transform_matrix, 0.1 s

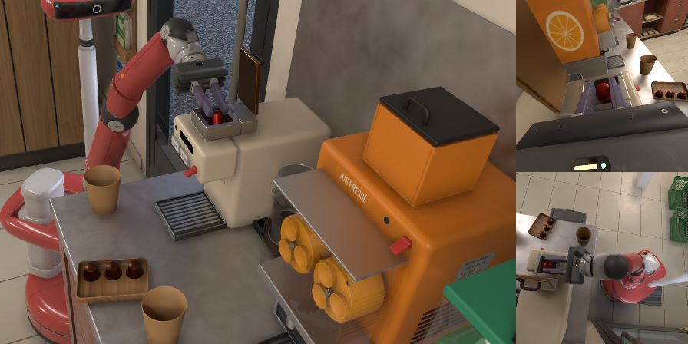R 515 -289 1185, 68 -65 -33, -69 -72 0, 25. Camera 824 -1263 1796, -16 79 -60, 95 29 12
matrix: 0.240 -0.693 0.680 0.515 -0.232 -0.721 -0.653 -0.289 0.943 -0.001 -0.334 1.185; gripper: 0.025

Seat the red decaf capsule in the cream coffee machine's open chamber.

matrix: 0.258 -0.693 0.673 0.515 -0.246 -0.721 -0.648 -0.289 0.934 0.001 -0.357 1.179; gripper: 0.023
